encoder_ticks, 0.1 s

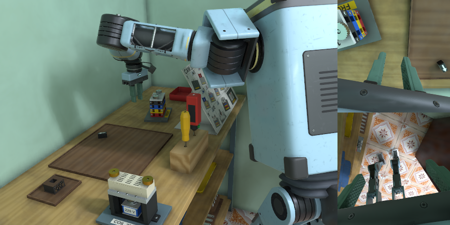R joints 101 37 -57 131 -76 116 -85, 330 -157 301, 0 0 -100, 0 -100 0, 110. L joints -45 116 45 89 102 -69 -119, 483 478 131, -1 0 -100, -67 74 1, 29. Torso joints 459. Base. Camera -723 545 572, 91 -15 -39, -18 -98 -4
3199,2470,1405,3542,1178,3363,1083,110,1535,3366,2563,3065,3205,1262,696,29,459,0,0,2048

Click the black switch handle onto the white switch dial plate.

3199,2469,1404,3542,1178,3363,1083,110,1548,3294,2528,3049,3182,1275,802,26,459,0,0,2048
